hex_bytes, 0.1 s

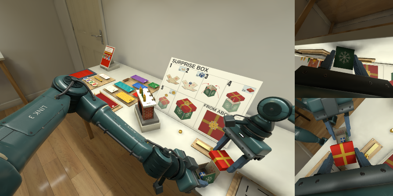R 248 414 253, -38 92 -9, -21 1 98, 61. L 176 481 235, 72 67 17, -22 -1 98, 51. Base. Camera 508, 0 57 82, 100 0 0

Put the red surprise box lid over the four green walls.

8447FF86680E7F57F77BA800800800800800800892800800800
